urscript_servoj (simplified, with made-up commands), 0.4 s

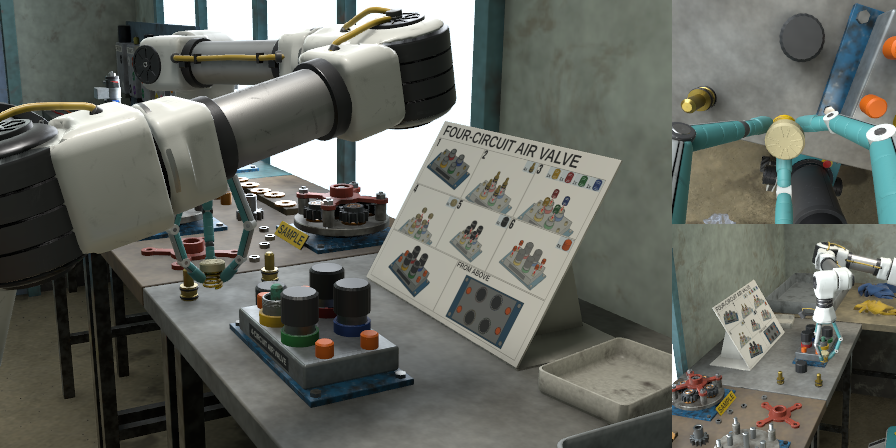R joints 114 0 -87 115 103 -88 -136, 393 191 70, 0 -1 -100, -31 -95 1, 23, tips 0 -18 199, 16 9 199, -15 9 198. Torso joints 200. Camera -18 -870 433, 48 84 -25, 87 -50 0
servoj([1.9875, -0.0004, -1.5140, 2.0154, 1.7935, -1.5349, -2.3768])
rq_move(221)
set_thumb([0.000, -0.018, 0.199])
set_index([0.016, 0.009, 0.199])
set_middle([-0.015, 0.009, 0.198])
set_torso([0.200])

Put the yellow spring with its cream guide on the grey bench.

servoj([1.9296, -0.0034, -1.6017, 2.0431, 1.6958, -1.4743, -2.3579])
rq_move(243)
set_thumb([0.000, -0.014, 0.198])
set_index([0.009, 0.005, 0.197])
set_middle([-0.009, 0.006, 0.196])
